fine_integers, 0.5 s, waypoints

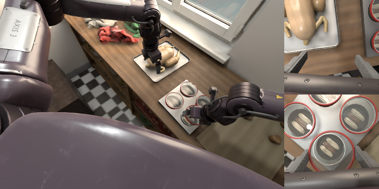R 380 -157 95, 27 6 -96, 23 -97 0, 99. L 562 119 160, 12 -12 -99, -73 -68 0, 110. Base. Camera 117 22 661, 44 16 -89, 34 -94 0
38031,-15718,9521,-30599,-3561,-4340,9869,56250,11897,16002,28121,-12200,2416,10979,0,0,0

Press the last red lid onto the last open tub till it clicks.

38070,-14642,8521,-30562,-3574,-4319,8998,56212,11801,16023,28061,-12314,2437,10979,4,2,2
